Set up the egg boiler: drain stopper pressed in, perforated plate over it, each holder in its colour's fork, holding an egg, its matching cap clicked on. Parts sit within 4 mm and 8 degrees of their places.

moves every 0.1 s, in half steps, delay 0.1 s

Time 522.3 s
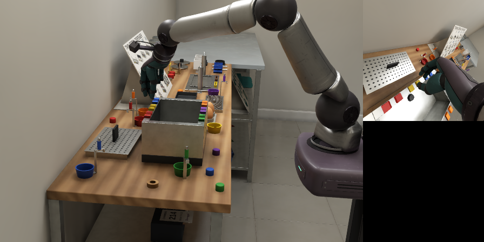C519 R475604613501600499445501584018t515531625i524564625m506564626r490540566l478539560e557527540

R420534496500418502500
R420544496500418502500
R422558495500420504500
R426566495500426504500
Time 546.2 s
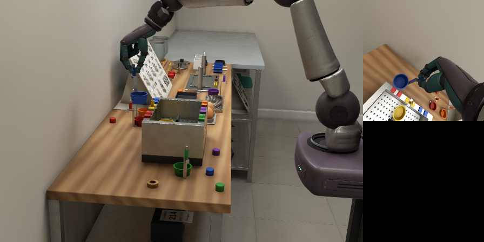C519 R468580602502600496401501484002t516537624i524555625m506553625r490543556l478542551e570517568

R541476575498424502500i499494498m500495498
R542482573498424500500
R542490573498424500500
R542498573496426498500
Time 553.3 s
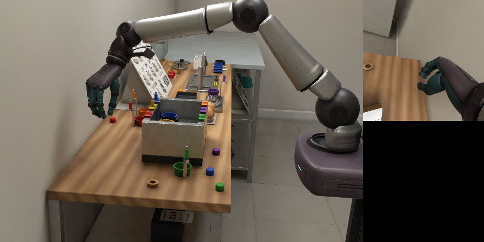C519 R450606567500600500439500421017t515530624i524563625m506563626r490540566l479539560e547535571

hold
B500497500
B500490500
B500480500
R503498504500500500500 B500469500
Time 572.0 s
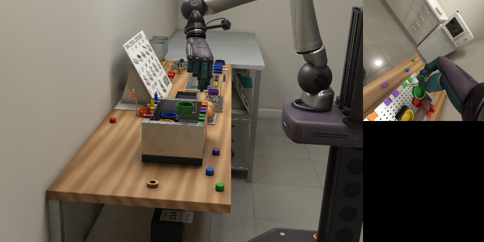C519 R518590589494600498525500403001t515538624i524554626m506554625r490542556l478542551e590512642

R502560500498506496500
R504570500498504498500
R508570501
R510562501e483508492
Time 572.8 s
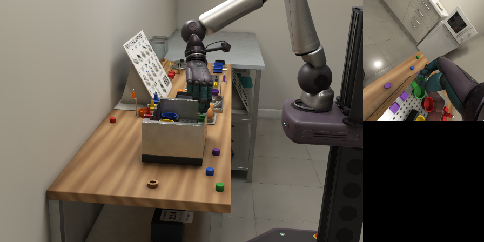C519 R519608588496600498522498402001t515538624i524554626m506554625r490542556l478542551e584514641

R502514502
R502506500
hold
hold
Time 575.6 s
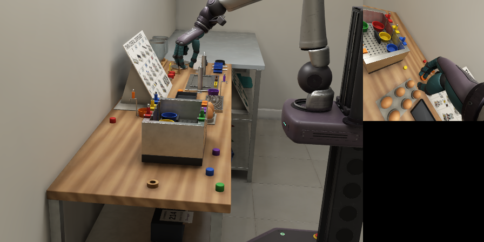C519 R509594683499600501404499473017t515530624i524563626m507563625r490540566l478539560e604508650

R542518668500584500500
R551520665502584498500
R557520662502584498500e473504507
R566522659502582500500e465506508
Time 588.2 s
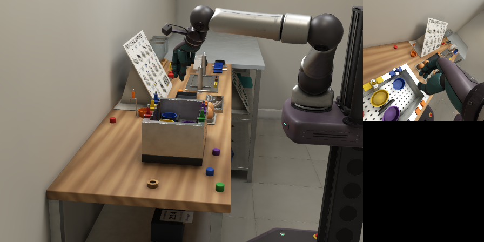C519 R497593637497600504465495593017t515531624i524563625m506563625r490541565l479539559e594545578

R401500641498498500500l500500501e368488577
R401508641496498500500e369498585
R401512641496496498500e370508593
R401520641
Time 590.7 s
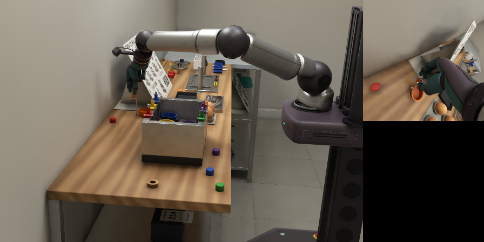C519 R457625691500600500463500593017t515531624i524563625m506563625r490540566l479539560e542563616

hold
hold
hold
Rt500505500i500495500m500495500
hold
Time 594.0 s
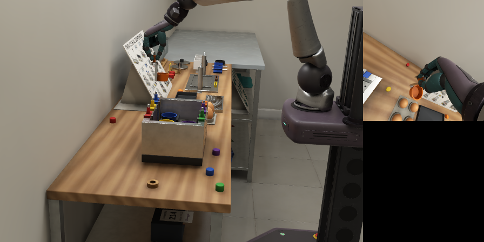C519 R480585667501600502400501505002t515538624i524555625m506555625r490542557l478541552e586515631

R555478448502424500500t500507498
R553480448502426500500t500508498
R555482446500426500500t501509497i499495499m500495498
R555484448500426500500t501510496i499495498m500495497
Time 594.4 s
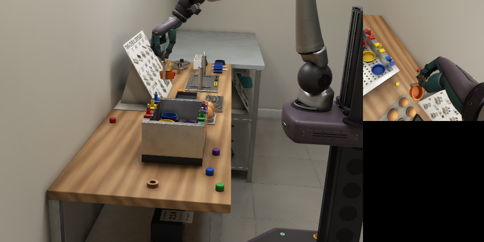C519 R488582660500600504405501468002t514538624i524555625m506555625r490543556l478541551e592512636

R555486448500426500500t501510497
R555486448500426500500t501509497
R555488448500424502500
R555490448500424502500
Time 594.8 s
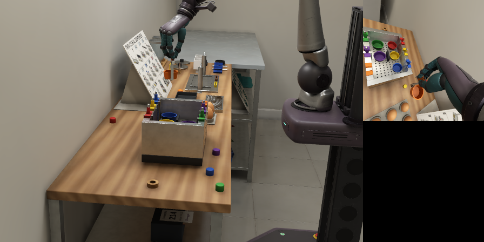C519 R496580651498600504426501433001t514538624i524554625m506555625r490543556l478541551e596510640

R555492448500426500500
R555494448500426500500
R555496448500426500500
R555500448500426500500
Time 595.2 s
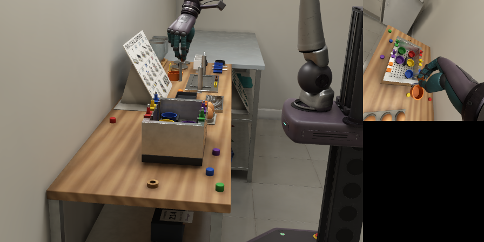C519 R505579643496600503460501408001t514538624i524554625m506555625r490543556l478541551e596510641

R555502448500426500500e493504491
R555506448500426502500
R553512448500426502500
R550518452500430502500
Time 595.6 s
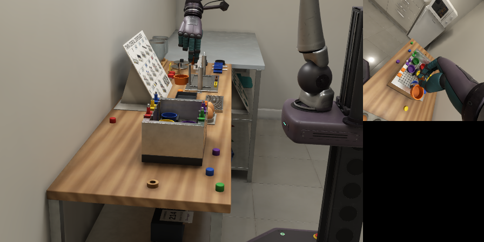C519 R514580633494600501506501400001t514538624i524554625m506555625r490543556l478541551e596510640

R547528457500438500500
R540536465500448500500
R531540474500462500500
R518538484500476500500
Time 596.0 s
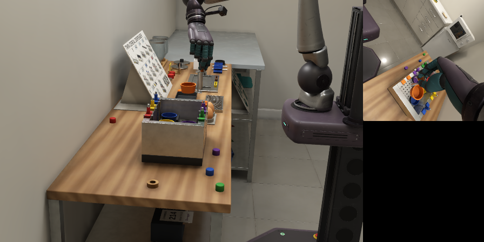C519 R521585626494600499536502407001t514538624i524554625m506555625r490543556l478541551e594511639

R511530493
hold
hold
hold
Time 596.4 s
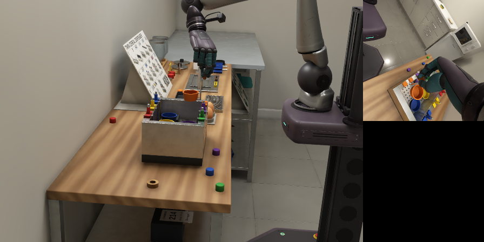C519 R522589625494600499541502409001t514538624i524554625m506555625r490543556l478541551e593511639

hold
R502518504498502504500
R502538504495506505500
R502560504
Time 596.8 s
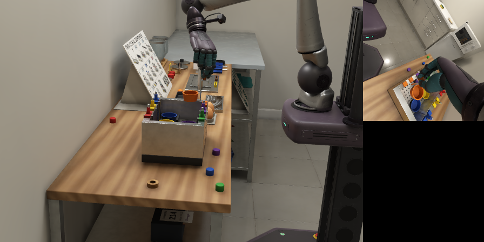C519 R522590625493600499541502409001t514538624i524554625m506555625r490543556l478541551e593511639

R504572502
R506570501
R510562501
R508550501
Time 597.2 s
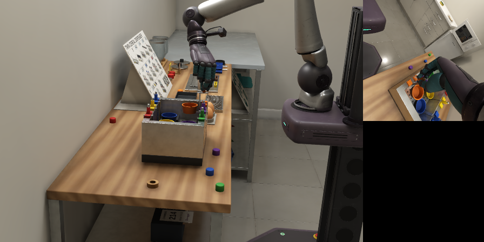C519 R522602625492600497539501408001t514538624i524554625m506555625r490543556l478541551e590512639

R508542501
R504532502e485506490
R502524502
R502514502
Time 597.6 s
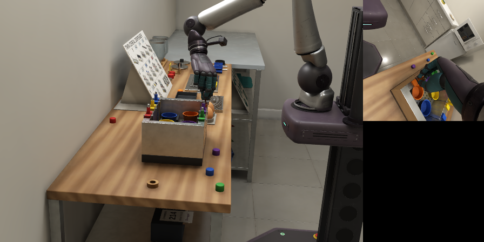C519 R522609626492600497538501408001t514538624i524554625m506555625r490543556l478541551e587513638

hold
hold
hold
R502500500t501507498i499496499m500496499
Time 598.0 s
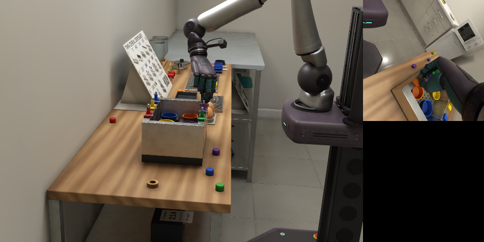C519 R522610626491600497539501408001t514538624i524554625m506555625r490543556l478541551e587513637

R502502500t500502499i500499499m500499499
Rt500499500i500501500m500501500
R502496502t500497500i500503500m500503500
R502474502t500495500i500505500m500505500
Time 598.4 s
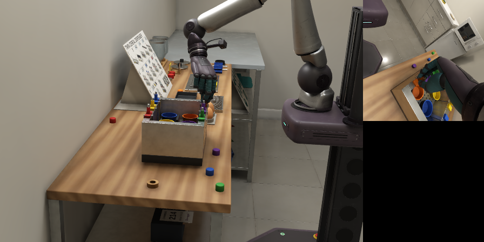C519 R522610625491600497539501408004t514537624i524556625m506557625r490543556l478541551e587513637

R502448502t500494500i500507500m500506500r500498503l500499502
R502428500r500498506l501498506
R504422500i500503500r500498506
R502434500m501500500r500500502l500499502
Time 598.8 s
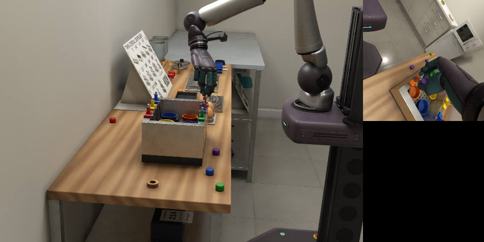C519 R522603626491600497538501408016t514531624i524563625m506563625r490541560l478540555e590512638

R502452502r500500502l500500502
R502472502r500500502
hold
Rr500500502l501500502
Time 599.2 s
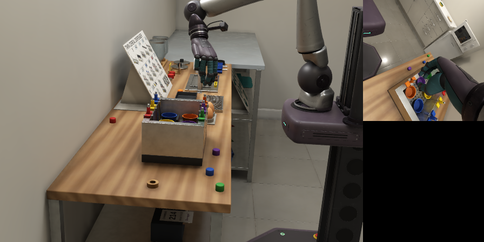C519 R522595626491600497538501408017t514531624i524563625m507562625r490541563l478539558e593511639

Rr500500502
hold
hold
hold
hold
R504500500
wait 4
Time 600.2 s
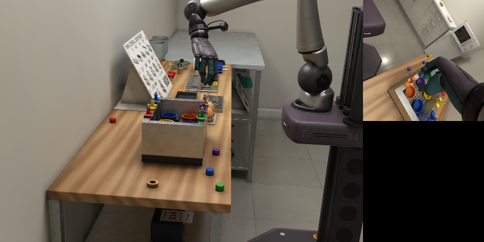C519 R523595625491600497538501408017t514531624i524563625m507562625r490541566l479539560e594511639

Rt500496501i499506502m499497498
Rt500483503i498520503m498486486
Rt500468502i494533501m499480467
Rt501464498i496534497m501486457
Rt501474496i494522495m501496467
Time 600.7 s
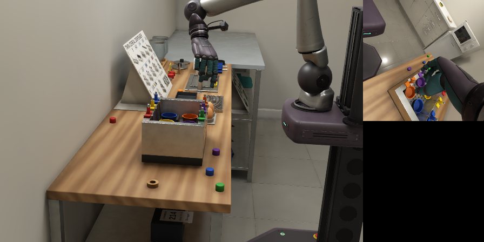C519 R523595625491600497538501408053t515501626i519596627m505542591r490541566l479539560e594511639

hold
Rm500501495
Rm500500498
hold
hold
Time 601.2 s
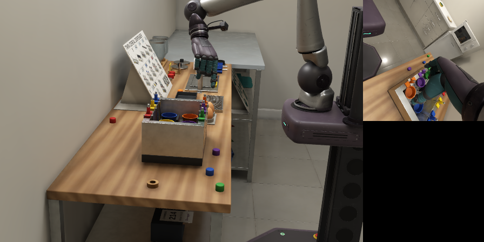C519 R523595625491600497538501408069t515488623i516601625m506543574r490541566l479539560e594511639

hold
R506504521500508500500t500514501i499491500
R507510543500520498500t500517501i499489500
R513520580500536498500t500515501i500490500
R515530611500550496500t500513500i500490499
R518540633501560494500t500507500i500488500
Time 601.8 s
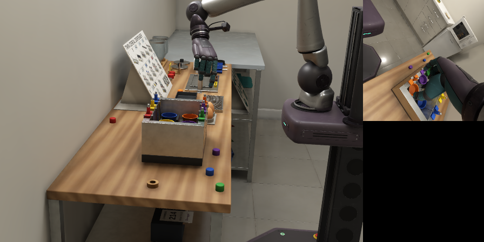C519 R523597633492600498527501404046t515505624i515590625m506543574r490541566l479539560e595510641

R521550644499566492500t500506500i500489500e486502516
R521560646499568492500t500504500i500495500e472508517
R521570644499568494500i500498500e457512521
R520578635499562494500t500503500e445520526
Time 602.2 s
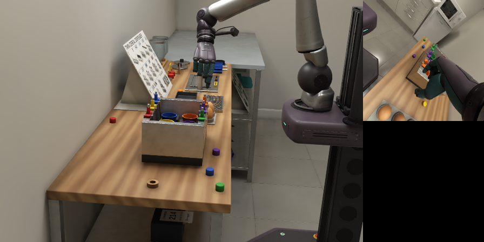C519 R526604653496600500496500400033t515512624i515578625m506543574r490541566l479539560e593511643

R518586621499556494500i500495500e434526530
R515588594498542496500t500511499i501487498m500500497r500500498l500500498e432530532
R510584566500530498500t500501500i500501500m500501500r500500501l500499500e438528529
R508566537m500500501l500500501
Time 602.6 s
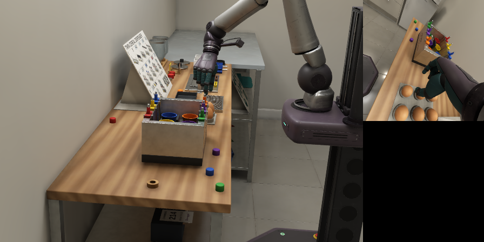C519 R528619674499600499462499407022t515519624i516570624m506543573r490541565l479539559e580516649

R506548517l500500501
R503526506
R502512502500502500500
hold
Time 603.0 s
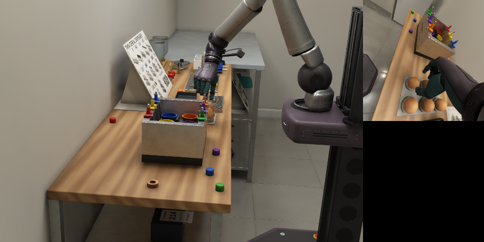C519 R529627678500600500458499409029t515516624i515578625m506543574r490541566l479539560e576518651

R502500500
hold
hold
R502518500
R502536500502500500500
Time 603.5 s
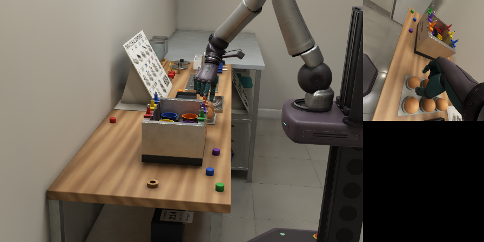C519 R529627678500600499457499410029t515516624i515578625m506543574r490541566l479539560e576518651

R502552500
R504554498
R502544498
R504532500
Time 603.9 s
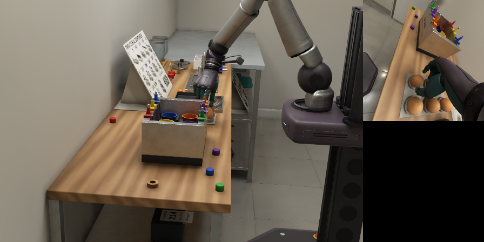C519 R529635678500600500457500410029t515516624i515578625m506543574r490541566l479539560e571521653

R502518500
hold
hold
hold
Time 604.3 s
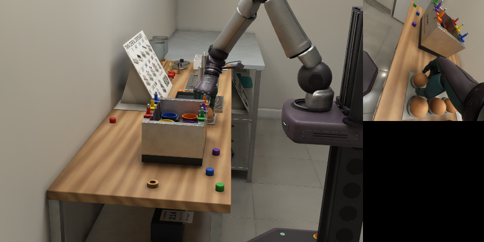C519 R529638678500600500457500410029t515516624i515578625m506543574r490541566l479539560e569522654

hold
Rt500506500i500495500
hold
Ri500495500
Rt500504500i500495500
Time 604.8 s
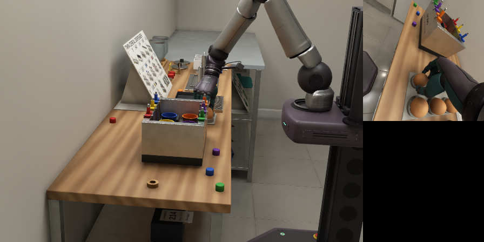C519 R529639678500600500457500410022t515521624i515573625m506543574r490541566l479539560e569522654

Rt500504500i500495500
Rt500499500i500499500
Rt500504499i500496499m500500499r500500499l500500499
Rt500507498i500493498m500500497r500500497l501500497
R502492500
R502476500t501507499i501493499m500500497r500500497l501501497
R500450496m500500497r500500497l501500497e528480481
